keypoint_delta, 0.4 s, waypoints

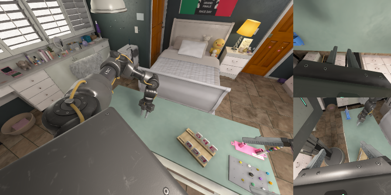R 278 310 59, -68 64 35, 40 -8 91, 110. L -21 654 436, -21 94 -25, 78 1 -63, 30. Base. Camera 796, 0 72 69, 100 0 0

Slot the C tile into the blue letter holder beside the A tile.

R500500500 L607502440544501506524501465 B500500500
